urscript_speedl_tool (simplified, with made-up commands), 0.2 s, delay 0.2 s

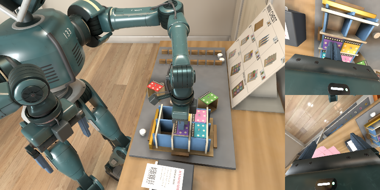R -236 449 312, 0 100 0, 60 0 80, 110. L 63 602 483, 0 100 0, 22 0 98, 3. Base. Camera 706, -8 68 73, 99 11 0

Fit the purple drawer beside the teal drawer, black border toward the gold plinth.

right: speedl(in_tool([0.000, 0.000, 0.000, 0.00, 0.00, 0.00]), a=5)
right: rq_move(0)
left: speedl(in_tool([0.001, 0.000, 0.003, 0.00, 0.00, 0.00]), a=5)
left: rq_move(208)
set_base([0.000, 0.000, 0.00])
